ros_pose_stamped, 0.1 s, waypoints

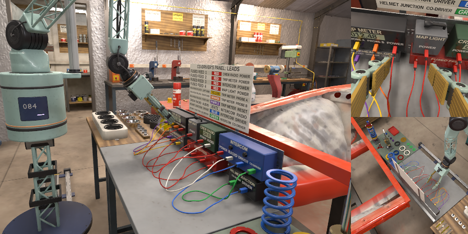R 447 578 216, -1 67 -74, 100 -2 -3, 82. Camera 1513 123 483, -88 42 -23, 42 91 1
pose: {position: {x: 0.4472, y: 0.5785, z: 0.2163}, orientation: {x: -0.671, y: -0.648, z: -0.249, w: 0.261}}
gripper: {position: 0.0820}

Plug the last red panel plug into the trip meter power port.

pose: {position: {x: 0.4808, y: 0.5417, z: 0.2333}, orientation: {x: -0.671, y: -0.636, z: -0.254, w: 0.284}}
gripper: {position: 0.1219}
